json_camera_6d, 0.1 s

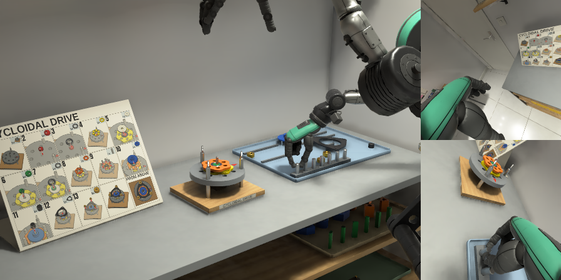R 259 71 1963, -1 94 34, -100 1 -5, 0, tips 15 35 124, 16 58 125, 7 44 70, -10 40 61, -21 39 55. L 52 -208 1198, 0 94 33, 100 -1 2, 96, tips 15 12 123, 21 -106 124, 4 -106 125, -13 -107 122, -28 -104 102. Base. Camera 1572, 0 -94 -34
{"right": {"position": [0.259, 0.071, 1.963], "rotation": [0.050, 0.340, -0.939, -0.999, 0.009, -0.050], "gripper": 0.000, "thumb": [0.015, 0.035, 0.124], "index": [0.016, 0.058, 0.125], "middle": [0.007, 0.044, 0.070], "ring": [-0.010, 0.040, 0.061], "little": [-0.021, 0.039, 0.055]}, "left": {"position": [0.052, -0.208, 1.198], "rotation": [-0.027, -0.331, 0.943, 1.000, -0.010, 0.025], "gripper": 0.096, "thumb": [0.015, 0.012, 0.123], "index": [0.021, -0.106, 0.124], "middle": [0.004, -0.106, 0.125], "ring": [-0.013, -0.107, 0.122], "little": [-0.028, -0.104, 0.102]}, "base": [0.000, 0.000, 0.000]}

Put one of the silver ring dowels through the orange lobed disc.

{"right": {"position": [0.259, 0.062, 1.960], "rotation": [0.050, 0.340, -0.939, -0.999, 0.009, -0.050], "gripper": 0.000, "thumb": [0.016, 0.044, 0.122], "index": [0.017, 0.050, 0.123], "middle": [0.007, 0.044, 0.067], "ring": [-0.009, 0.040, 0.058], "little": [-0.021, 0.039, 0.053]}, "left": {"position": [0.052, -0.208, 1.198], "rotation": [-0.027, -0.331, 0.943, 1.000, -0.010, 0.025], "gripper": 0.096, "thumb": [0.015, 0.012, 0.123], "index": [0.021, -0.106, 0.124], "middle": [0.004, -0.106, 0.125], "ring": [-0.013, -0.107, 0.122], "little": [-0.028, -0.104, 0.102]}, "base": [0.000, 0.000, 0.000]}
